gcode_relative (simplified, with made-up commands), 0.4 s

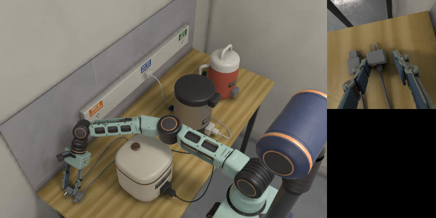R 684 312 28, -3 50 -87, 100 6 0, 47. Base. Camera -42 675 1273, 39 -57 -73, -82 -57 1

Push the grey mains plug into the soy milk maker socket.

G91 G1 X0.0 Y0.0 Z0.0 A0.0 B0.0 C0.0 S7.3
